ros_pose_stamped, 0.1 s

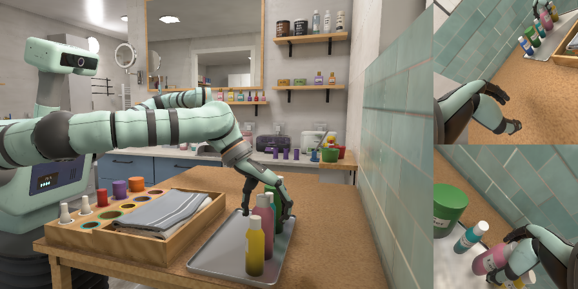R 759 -91 92, 0 0 -100, 100 -8 0, 62, tips 12 2 105, 18 76 106, 3 76 105. L 534 349 154, 0 1 -100, -98 18 0, 42, tips 13 -12 105, 18 -66 106, 4 -67 105. Base. Camera 859 -653 307, -33 93 -14, 94 33 0
right_pose: {position: {x: 0.7593, y: -0.0914, z: 0.0922}, orientation: {x: 0.735, y: 0.678, z: -0.001, w: 0.001}}
right_gripper: {position: 0.0617}
right_thumb: {thumb_x: 0.0122, thumb_y: 0.0019, thumb_z: 0.1047}
right_index: {index_x: 0.0181, index_y: 0.0762, index_z: 0.1056}
right_middle: {middle_x: 0.0032, middle_y: 0.0763, middle_z: 0.1052}
left_pose: {position: {x: 0.5341, y: 0.3485, z: 0.1544}, orientation: {x: -0.642, y: 0.767, z: 0.001, w: 0.004}}
left_gripper: {position: 0.0417}
left_thumb: {thumb_x: 0.0125, thumb_y: -0.0123, thumb_z: 0.1047}
left_index: {index_x: 0.0177, index_y: -0.0664, index_z: 0.1058}
left_middle: {middle_x: 0.0039, middle_y: -0.0667, middle_z: 0.1053}
base: {forward: 0.0000, left: 0.0000, turn_left: 0.000}

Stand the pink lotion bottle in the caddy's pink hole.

right_pose: {position: {x: 0.7591, y: -0.0913, z: 0.0920}, orientation: {x: 0.735, y: 0.678, z: -0.001, w: 0.001}}
right_gripper: {position: 0.0570}
right_thumb: {thumb_x: 0.0132, thumb_y: 0.0049, thumb_z: 0.1047}
right_index: {index_x: 0.0181, index_y: 0.0732, index_z: 0.1056}
right_middle: {middle_x: 0.0032, middle_y: 0.0723, middle_z: 0.1052}
left_thumb: {thumb_x: 0.0124, thumb_y: -0.0118, thumb_z: 0.1047}
left_index: {index_x: 0.0176, index_y: -0.0658, index_z: 0.1058}
left_middle: {middle_x: 0.0039, middle_y: -0.0668, middle_z: 0.1053}
base: {forward: 0.0001, left: 0.0001, turn_left: 0.000}
